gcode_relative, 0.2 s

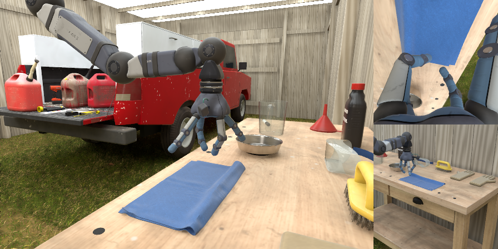R 536 65 160, 0 0 -100, -83 56 0, 29, tips 0 -23 147, 113 0 131, 0 23 146, -115 0 129. Base. Camera 770 -535 347, -44 88 -19, 89 45 1

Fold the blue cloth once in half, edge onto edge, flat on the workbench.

G91 G1 X-10.9 Y6.4 Z-8.7 A0.0 B0.0 C2.7 S29.3
